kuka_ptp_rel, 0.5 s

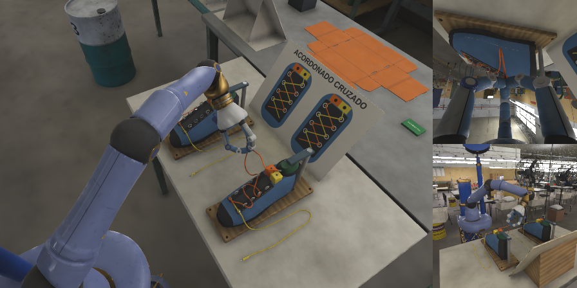R joints -21 51 17 58 -55 97 58, 615 108 169, 12 -73 -68, 92 -17 35, 0, tips 0 -6 135, 7 4 135, -6 4 134. Torso joints 454. Base. Camera 279 -277 856, 31 53 -79, 86 -50 0

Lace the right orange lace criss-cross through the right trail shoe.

PTP_REL {A1 14.31, A2 -8.60, A3 14.99, A4 8.40, A5 10.15, A6 -6.66, A7 -34.09}
SET_thumb({thumb_x 0.0, thumb_y 1.0, thumb_z -1.0})
SET_index({index_x -1.1, index_y -1.0, index_z -1.1})
SET_middle({middle_x 1.0, middle_y -0.1, middle_z -1.1})
